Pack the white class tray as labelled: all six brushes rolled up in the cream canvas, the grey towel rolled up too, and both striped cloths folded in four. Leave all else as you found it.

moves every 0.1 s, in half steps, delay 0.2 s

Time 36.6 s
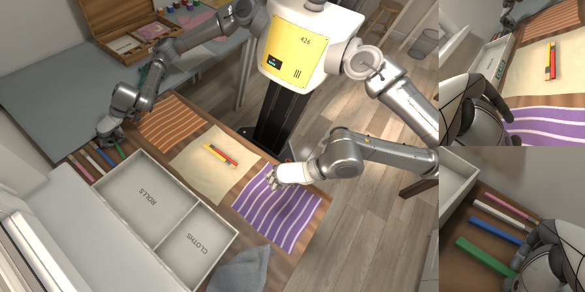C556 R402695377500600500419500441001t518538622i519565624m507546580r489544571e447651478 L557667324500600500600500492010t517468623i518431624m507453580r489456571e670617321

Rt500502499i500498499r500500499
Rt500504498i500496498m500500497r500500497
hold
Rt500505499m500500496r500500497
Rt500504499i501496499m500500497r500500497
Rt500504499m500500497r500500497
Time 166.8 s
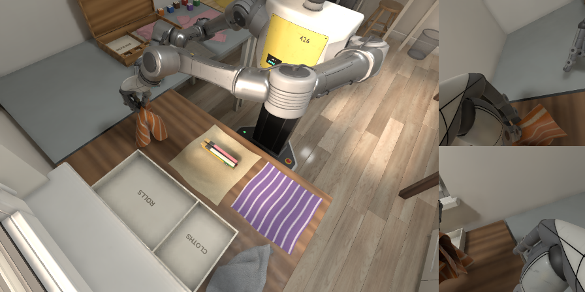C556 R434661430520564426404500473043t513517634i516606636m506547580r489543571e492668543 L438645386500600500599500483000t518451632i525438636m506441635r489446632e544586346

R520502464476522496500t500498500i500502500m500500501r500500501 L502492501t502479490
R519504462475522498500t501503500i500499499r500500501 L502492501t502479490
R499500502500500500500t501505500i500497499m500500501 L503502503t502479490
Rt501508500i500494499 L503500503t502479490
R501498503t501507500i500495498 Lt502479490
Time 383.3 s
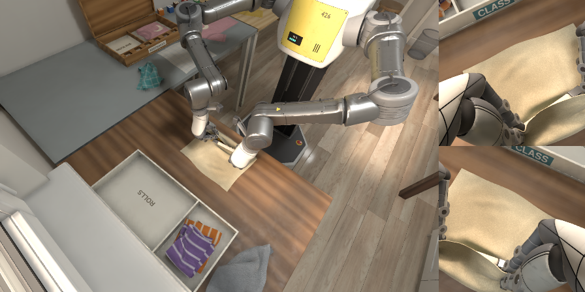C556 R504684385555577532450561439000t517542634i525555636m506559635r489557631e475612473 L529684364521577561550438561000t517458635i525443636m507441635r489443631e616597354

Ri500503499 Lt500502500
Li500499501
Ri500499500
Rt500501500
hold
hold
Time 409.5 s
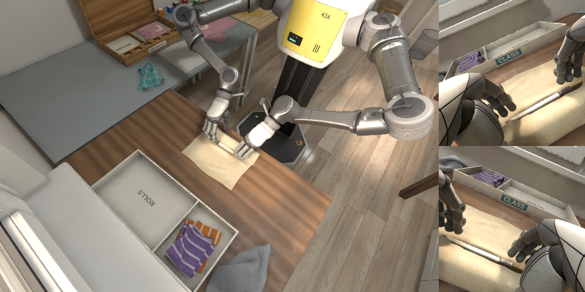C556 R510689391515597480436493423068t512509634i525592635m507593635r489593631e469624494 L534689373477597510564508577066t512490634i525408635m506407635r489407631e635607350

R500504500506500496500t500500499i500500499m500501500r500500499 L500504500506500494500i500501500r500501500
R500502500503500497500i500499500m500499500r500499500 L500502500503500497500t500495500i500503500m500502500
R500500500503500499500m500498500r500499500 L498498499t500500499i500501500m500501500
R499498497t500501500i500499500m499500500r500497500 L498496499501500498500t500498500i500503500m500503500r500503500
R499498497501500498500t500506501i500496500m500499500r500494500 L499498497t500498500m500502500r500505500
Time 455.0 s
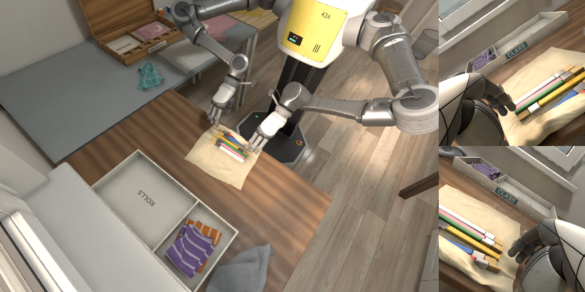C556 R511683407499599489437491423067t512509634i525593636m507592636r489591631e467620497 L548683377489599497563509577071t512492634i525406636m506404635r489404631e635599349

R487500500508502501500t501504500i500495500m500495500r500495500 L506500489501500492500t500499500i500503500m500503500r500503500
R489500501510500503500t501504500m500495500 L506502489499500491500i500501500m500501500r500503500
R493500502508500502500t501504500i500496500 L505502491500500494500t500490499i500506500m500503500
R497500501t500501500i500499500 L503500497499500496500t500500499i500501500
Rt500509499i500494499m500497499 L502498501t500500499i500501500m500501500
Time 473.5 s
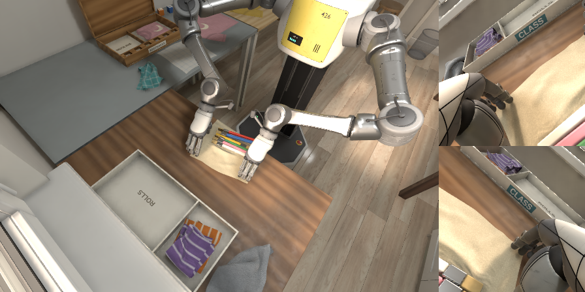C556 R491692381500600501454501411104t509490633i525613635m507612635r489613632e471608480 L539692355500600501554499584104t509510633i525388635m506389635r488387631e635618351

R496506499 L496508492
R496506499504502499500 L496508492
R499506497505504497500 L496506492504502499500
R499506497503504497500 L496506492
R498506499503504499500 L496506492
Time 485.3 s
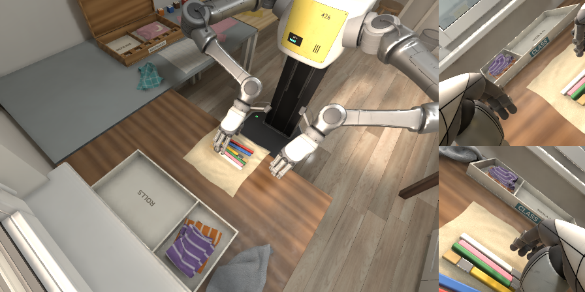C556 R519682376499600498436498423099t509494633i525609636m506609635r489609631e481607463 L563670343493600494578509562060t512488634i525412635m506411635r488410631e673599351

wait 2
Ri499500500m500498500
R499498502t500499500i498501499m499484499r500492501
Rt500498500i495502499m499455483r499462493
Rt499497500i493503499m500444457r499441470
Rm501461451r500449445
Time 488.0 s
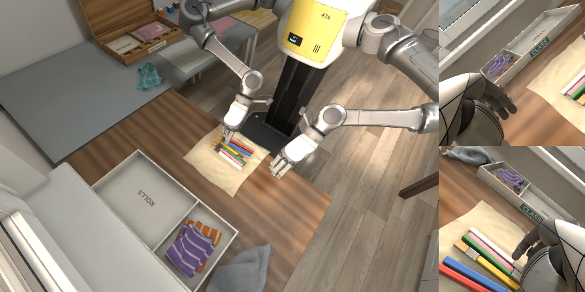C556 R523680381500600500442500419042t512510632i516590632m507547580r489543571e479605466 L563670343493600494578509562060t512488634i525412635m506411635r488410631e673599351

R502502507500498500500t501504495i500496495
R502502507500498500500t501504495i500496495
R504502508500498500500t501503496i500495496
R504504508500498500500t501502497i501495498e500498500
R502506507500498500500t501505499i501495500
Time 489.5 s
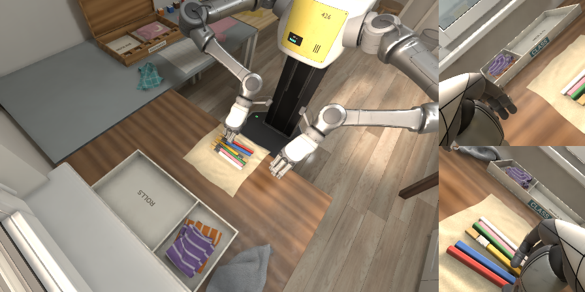C556 R525686384500600500446500416012t516530622i518570624m506546580r489543572e478609467 L563670343493600494578509562060t512488634i525412635m506411635r488410631e673599351

Rt500507498i501492497m500501498r500500497
Rt500500501i500499500m500501500r500500499
R497498501t500499501i500502501r500500501
R497496497t499497501
R496496494500502500500t499497500i499503500
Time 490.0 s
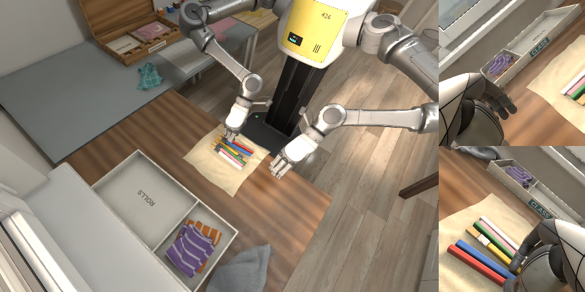C556 R525686384500600500446500416008t517533622i518567623m506547579r489543571e478609467 L563670343493600494578509562060t512488634i525412635m506411635r488410631e673599351

R496496494500504500500t499496500i499505500
R495496496t500498500i500503500
R495496496498502499500t499496500i499505500
R495496496498502499500t500498500i500502500
R495498496500502500500t499495500i499505500
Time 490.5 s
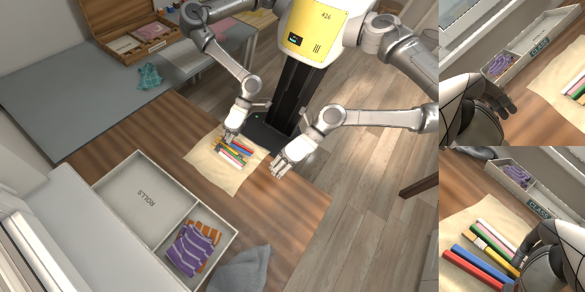C556 R523686382500600500444500417015t516529622i518573624m506547580r489544571e479609467 L563670343493600494578509562060t512488634i525412635m506411635r488410631e673599351

R497498495500502500500t500498500i500501500
R497498495t499495500i499504500
R497498497500502500500t500498500i500501500
R497498497500504500500t499495500i499505500
R497498497t500498500i500502500
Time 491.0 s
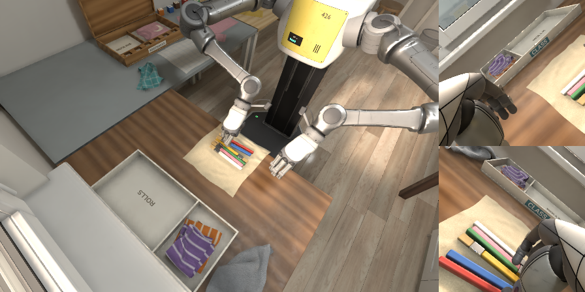C556 R522686380500600500443500418023t515524622i517578624m506547580r489544571e479609466 L563670343493600494578509562060t512488634i525412635m506411635r488410631e673599351

R497498497t499495500i499504500
R497498497500502500500t500498500i500501500
R496498499t499496502i500504502
R496496499497502501500t500498501i500502501
R497496497497502501500t499496504i500505504e504496493
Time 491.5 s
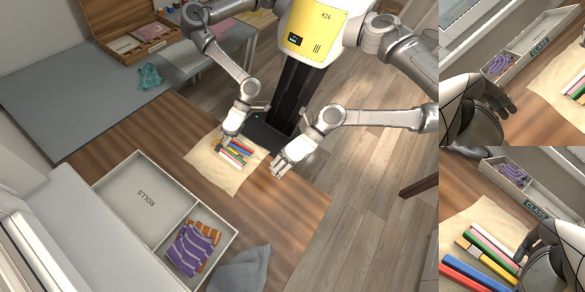C556 R522686379500600501441501419030t514519623i516583625m506547580r489544571e480609465 L563670343493600494578509562060t512488634i525412635m506411635r488410631e673599351

R499500497500502500500t499497503i500503503
R498500499500502500500t499493505i500506505
R496500499500502500500t500498502i500502502
R496500499500502500500t499493504i500504504
R496500499500502500500t500498501i500501501
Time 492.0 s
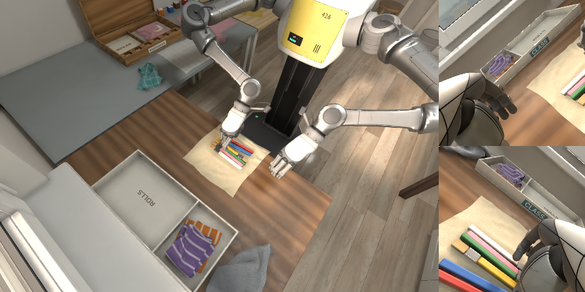C556 R521686377500600500439500420040t513512629i516590630m506547580r489544571e481609464 L563670343493600494578509562060t512488634i525412635m506411635r488410631e673599351

R498500499497502501500t499496504i500504504
R498500499497502501500t500500501i500501501
R498502499t499497503i500503503
R498502499500502500500t500498501
R500502500500504500500t499495501i500505501
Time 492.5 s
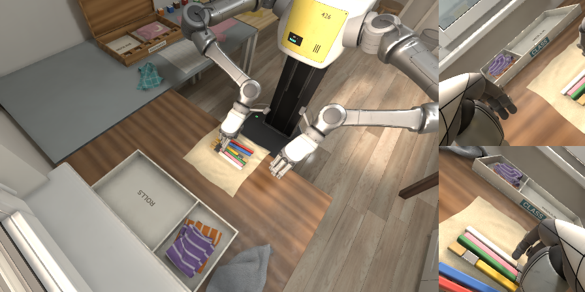C556 R520686376499600499438499421046t512508633i516594634m506547580r489544571e481610463 L563670343493600494578509562060t512488634i525412635m506411635r488410631e673599351

R500502500t500498500i500501500
R498502499497502501500t499496500i500504500
Rt499494500i500506500
R499500502t498491500i500509500
Rt499492500i500508500
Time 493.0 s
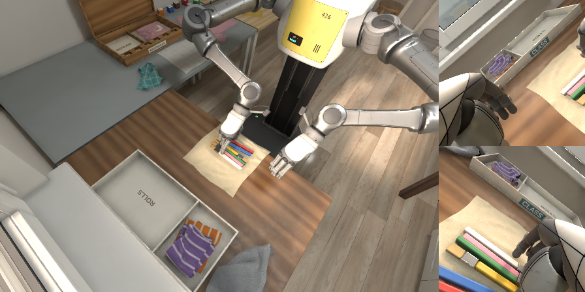C556 R520687376499600498436498423056t511502634i516601636m506547580r489544571e482611463 L563670343493600494578509562060t512488634i525412635m506411635r488410631e673599351

hold
hold
R499506504
R499512504
R499514502
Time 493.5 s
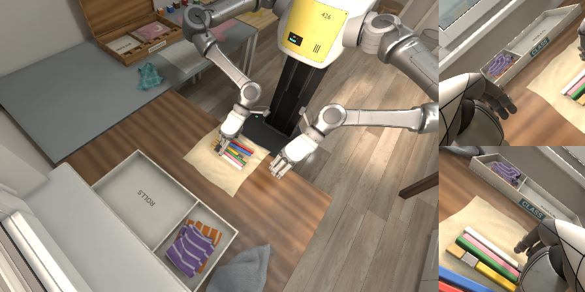C556 R520688376499600498436498423068t509494634i516609635m506547580r489544571e482611463 L563670343493600494578509562060t512488634i525412635m506411635r488410631e673599351

R499512502
R501508503
R501504503
R499502502
R497500501
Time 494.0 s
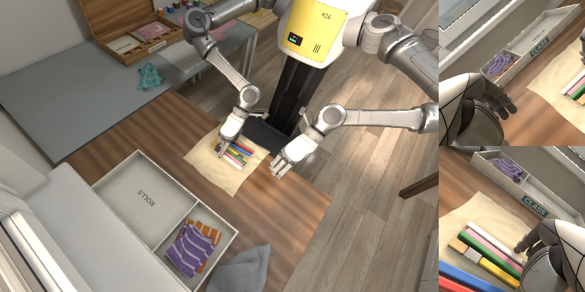C556 R520691376499600498436498423068t509494634i516609635m506547580r489544571e482614463 L563670343493600494578509562060t512488634i525412635m506411635r488410631e673599351

R496498499
R495496496
R495498496
R494498494
R492498493
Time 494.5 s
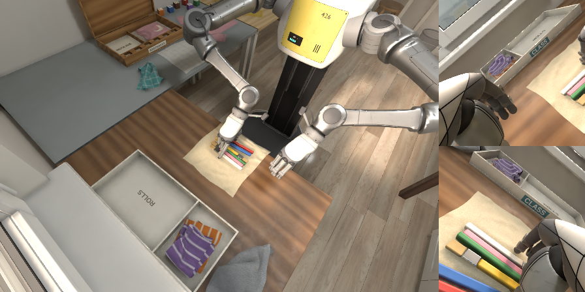C556 R519691374499600498436498423068t509494634i516609635m506547580r489544571e482614463 L563670343493600494578509562060t512488634i525412635m506411635r488410631e673599351

R490498491e504494493
R490498491
R490496491
R489498488
R487498487
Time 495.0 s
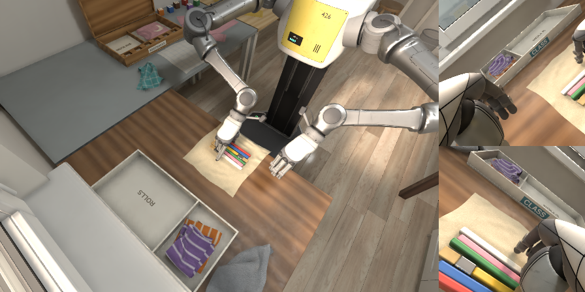C556 R516691371499600499436498423068t509494634i516609635m506547580r489544571e483613462 L563670343493600494578509562060t512488634i525412635m506411635r488410631e673599351

hold
hold
hold
R499490504
R501484504
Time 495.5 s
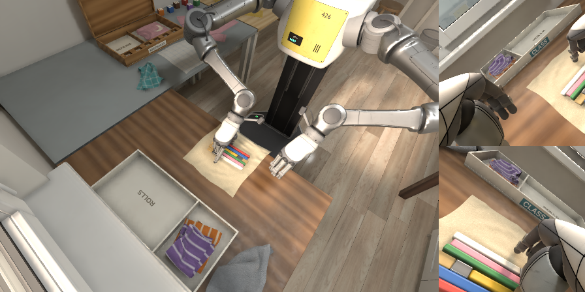C556 R515691369499600498436498423068t509494634i516609635m506547580r489544571e483613461 L563670343493600494578509562060t512488634i525412635m506411635r488410631e673599351

R503482505
R503484503
R501488503
R499490502t500501500i500499500
R497492501t500504501i500497501r500500499
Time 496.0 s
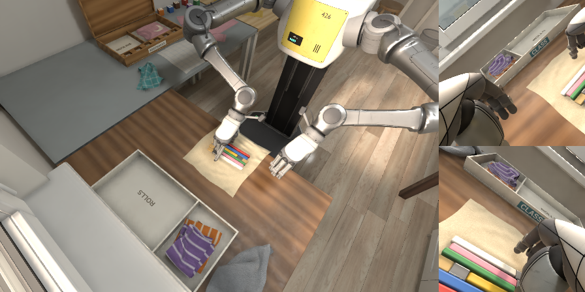C556 R515688370499600498436498423068t509494634i516609635m506547580r489544571e483611461 L563670343493600494578509562060t512488634i525412635m506411635r488410631e673599351

R496494499500498500500t500501500i500499500r499500500
R496496494r499500500
R494496492501498498500t500504501i500495501m500500499r500500499
R493496489501496498500t500500499i500505499m500500501r501500500
R490496486500496500500t500503499i500504498m500500501
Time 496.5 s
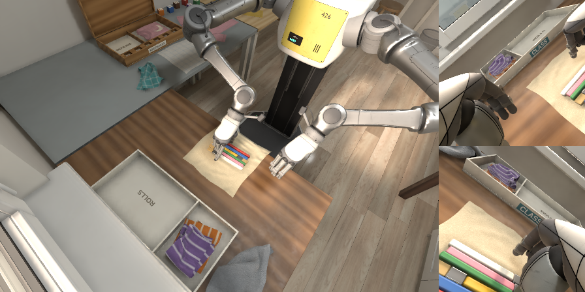C556 R514687368499600499437499422062t510496634i516602637m506547580r489544571e483610461 L563670343493600494578509562060t512488634i525412635m506411635r488410631e673599351

R490496484500496500500i500501498e508496488
R492496485500496500500t501505500i500495499e508494488
R492498487500496500500t501506501i500495499
R489498488500496500500t501506500i500494499
R491496489t501505500i500497500
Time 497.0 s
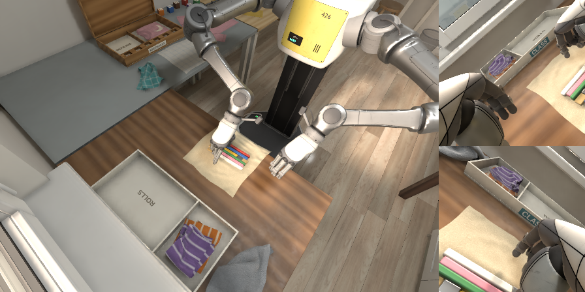C556 R512687364499600500440499420055t511502634i516599636m506547581r490544571e484609459 L563670343493600494578509562060t512488634i525412635m506411635r488410631e673599351

R494498492501498498500t501504499i500496499
R496500494t501505497i500495496
R496500494t501505495
R497502497497498501500t501504495i500496495
R497504497t500504500i500497500m500500499r500500499
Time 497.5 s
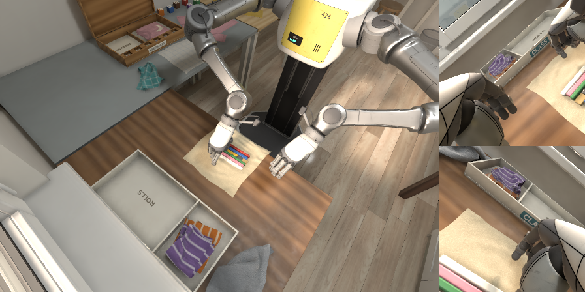C556 R510687361500600500442500419042t512511631i516590632m506547581r490544571e485609458 L563670343493600494578509562060t512488634i525412635m506411635r488410631e673599351

R496506499500500500500t500501499i500500499r499500500
R498506499t500502498i500500499
Rt500504499i500496499m500500499r500500499
Rt500500499i500500499m500500501r500500501
Rt500499500i500499500m500500501r500500501
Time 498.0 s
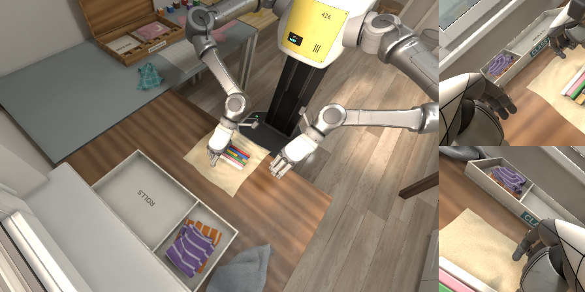C556 R509688359500600500442500418035t513516628i516586630m506547579r489544570e486610458 L563670343493600494578509562060t512488634i525412635m506411635r488410631e673599351

Rt500503499i500497499m500500499r500500499
R499500502t500500499i500501500m501500500r501500500
R499504502t500502500i500498500m500500499r500500499
R499506502t500498499i500502499m500500501r500500501
R499508502t500501500i500499499
R499510502t500504499i500496499m500500497r500500498
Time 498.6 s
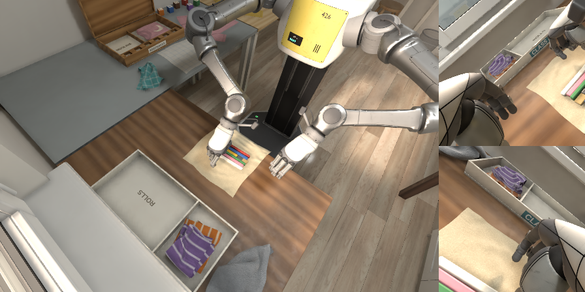C556 R509689359500600500442500418034t514516627i516586629m507547580r489543571e486611458 L563670343493600494578509562060t512488634i525412635m506411635r488410631e673599351

R499510502t500499500i500501499m500499500r500500501
R499508502i500502499m500500501r500500501
Rm500500502
Rt500497500
hold
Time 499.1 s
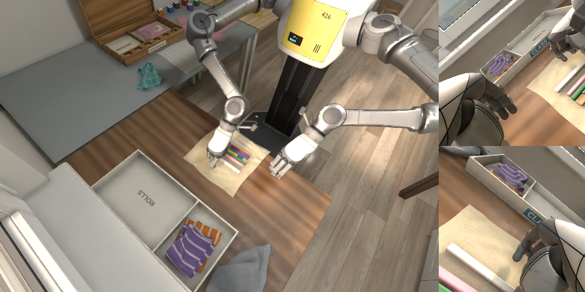C556 R509692359500600500442500418034t514516626i516586627m507547580r489544572e486613458 L563670343493600494578509562060t512488634i525412635m506411635r488410631e673599351

hold
Rt500498500
R499500502
R496500499
R495498496
R494498494
R495498496
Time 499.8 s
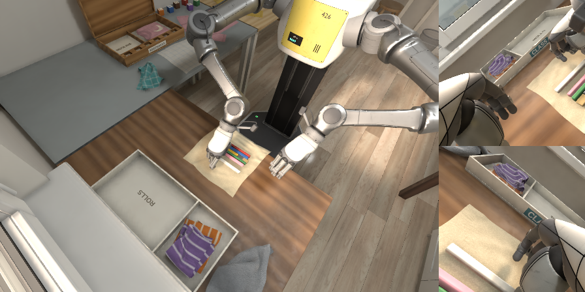C556 R509692359500600500442500418036t513514626i516587627m507547580r489544572e486613457 L563670343493600494578509562060t512488634i525412635m506411635r488410631e673599351

Rt500501500
hold
hold
R501492503497500501500t500502500i500498500e501492498
R501488503t500505500i500495500m500500498r500500498
R501488504t501502497i500497497m500500501r500500499
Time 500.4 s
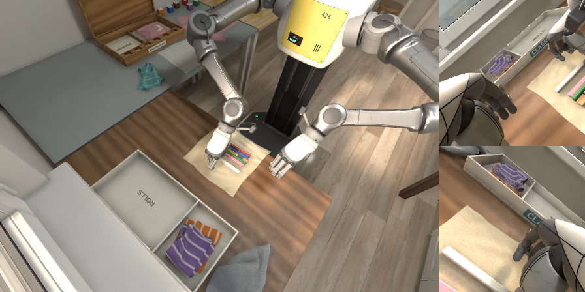C556 R508692358500600500442500418036t513515626i516587627m507547580r489544572e487612457 L563670343493600494578509562060t512488634i525412635m506411635r488410631e673599351

R501490504499502502500t500501500i500499500m500500499
R500494506t500498499i500502499m500500501r500500501
R500498506500502500500t500502498i500498498
R501498511t501503497i500497497
R502498513501502498500t501505498i500495498
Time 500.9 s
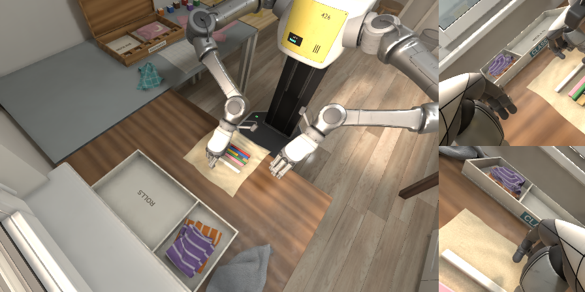C556 R508690358498600499442498419032t514517625i516584626m507547580r489544571e486611457 L563670343493600494578509562060t512488634i525412635m506411635r488410631e673599351

R502500513501504498500t501507499
R502500513t502509500i501495500
R502498513500502500500i500495500
R502498513500502500500t500503500i500495500
R503500511t501503500i501495500
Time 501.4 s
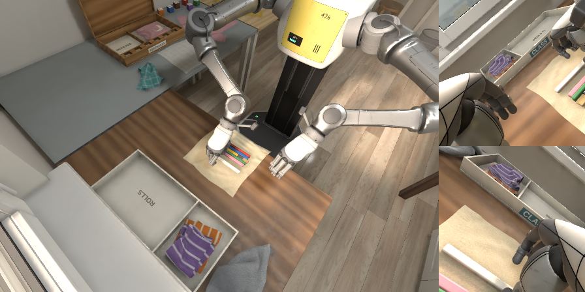C556 R508690361500600499440499420019t516527622i517577624m507547580r489544571e485611459 L563670343493600494578509562060t512488634i525412635m506411635r488410631e673599351

R501500509501502498500t501503500i501495500
R500502506t500503499i500498499m500500499
R501504504t500501500i500499500m501500500
R501506504t500501500i500498500m501500500
R501508504t500504499i500495499m500500498r500500498
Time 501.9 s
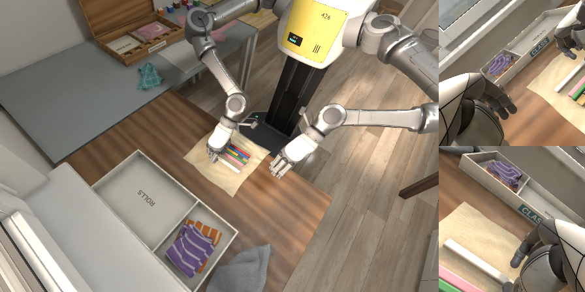C556 R509691363500600500438500421011t517531622i518571623m507547580r489544571e485612459 L563670343493600494578509562060t512488634i525412635m506411635r488410631e673599351

R499506504t500501500i500499500m499500500r500500501
Rr500500501
Rr500500501
Rm500500501
hold
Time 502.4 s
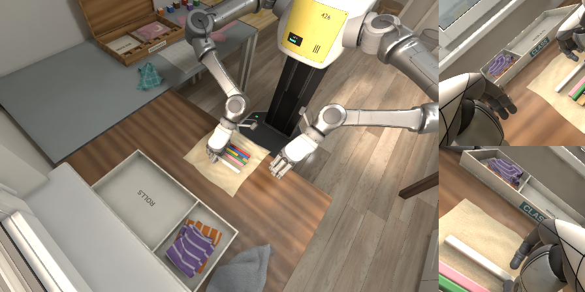C556 R509692363500600500438500421009t517533622i518569623m507547580r489544572e485613459 L563670343493600494578509562060t512488634i525412635m506411635r488410631e673599351

R501502503t500499500
R501504503
R501506504
R501506504
hold
Rt500500501
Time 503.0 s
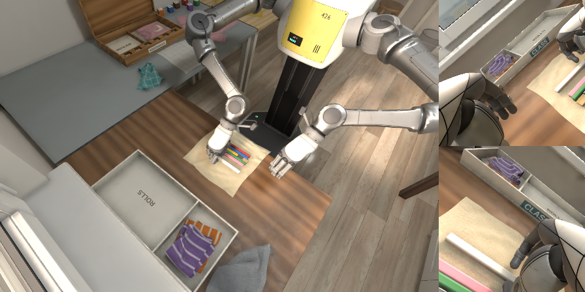C556 R509694363500600500438500421009t517532622i518569623m507547580r489544572e485614459 L563670343493600494578509562060t512488634i525412635m506411635r488410631e673599351

hold
hold
R499502502499500502500t500499501
Rt500503500i500497500
Rt501505500i501495500
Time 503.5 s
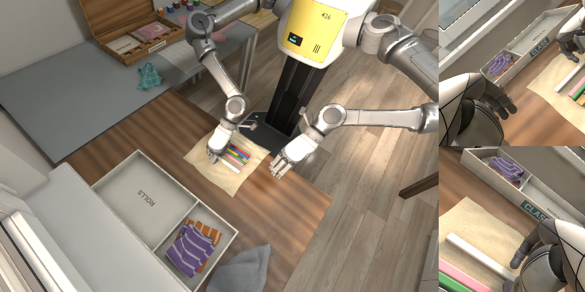C556 R509693363500600500438500421009t517533622i518569623m507547580r489544572e485614459 L563670343493600494578509562060t512488634i525412635m506411635r488410631e673599351

hold
R501502504t501504500i501495500
Rt501504500i500495500
Rt501504500i500495500
Rt500501500i500498499
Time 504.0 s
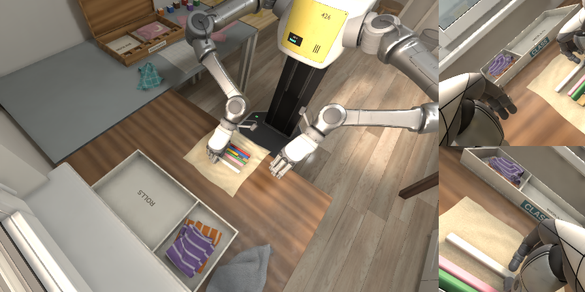C556 R509694363500600500438500421001t518538622i519563624m507547580r489544572e485614459 L563670343493600494578509562060t512488634i525412635m506411635r488410631e673599351

Rt500504498i501496497m500500497r500500497
Rt500504498
Rt501505499i501495498m500500496r500500497
Rt500505499m500500497r500500497
Rt500505499m500500497r500500497
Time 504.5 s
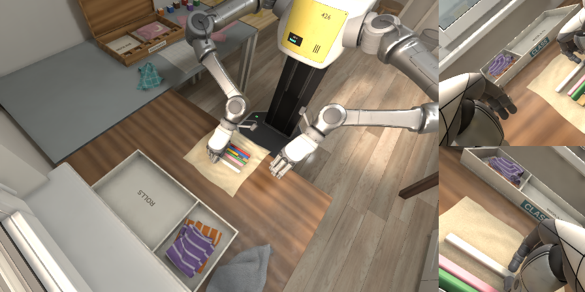C556 R509694363500600500438500421000t518539622i519562623m507547577r489544569e485614459 L563670343493600494578509562060t512488634i525412635m506411635r488410631e673599351

Rm500500497r500500497
R501498503
R501490503t500505498m500500497r500501497
R501486504
R501484504
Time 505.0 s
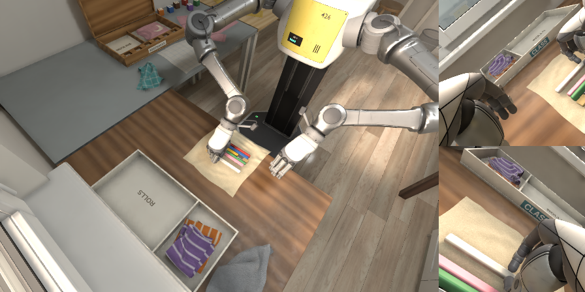C556 R509693363500600500438500421000t518539622i519562623m507547572r489544564e485614459 L563670343493600494578509562060t512488634i525412635m506411635r488410631e673599351

R501482504t500505498m500501498r500501499
R503482505e501486496
R504482508
R506484508
R504488508
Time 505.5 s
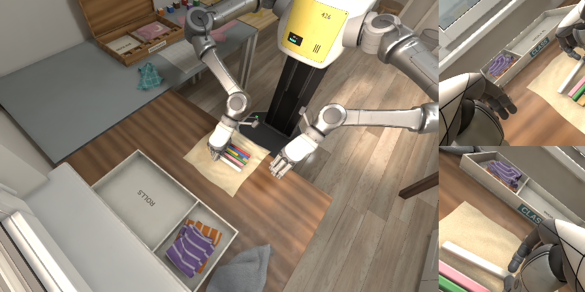C556 R510689364500600500438500421000t518539622i519562624m507548570r489545562e484610460 L563670343493600494578509562060t512488634i525412635m506411635r488410631e673599351

hold
R501496504
hold
hold
R496506499
R494512494
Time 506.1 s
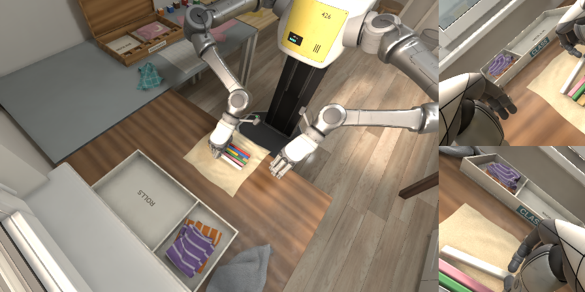C556 R510688365500600500438500421000t518539622i519562624m507548569r489545562e484610460 L563670343493600494578509562060t512488634i525412635m506411635r488410631e673599351

R494514494
R495514496
R497514501
R499512502
R499510502
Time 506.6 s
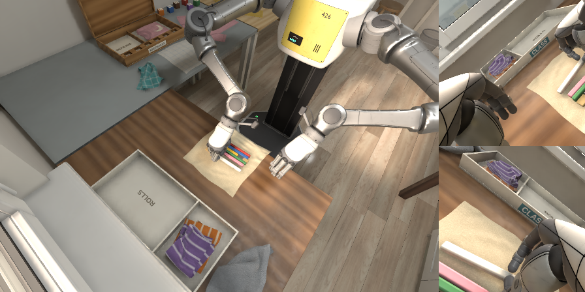C556 R509691363500600500438500421000t518539622i519562624m507548569r489545562e485613459 L563670343493600494578509562060t512488634i525412635m506411635r488410631e673599351

R499510502
hold
hold
hold
Rt500504499i500497499
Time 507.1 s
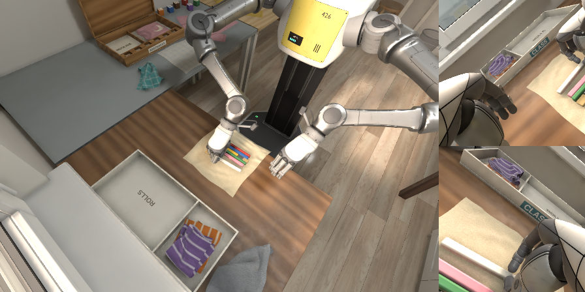C556 R509693363500600500438499421000t518539622i519562623m507548569r489545562e485614459 L563670343493600494578509562060t512488634i525412635m506411635r488410631e673599351

Rt500501500i500499500
Rt500499500i500501500
hold
Rt500499500i500502500
Rt500499500i500502500
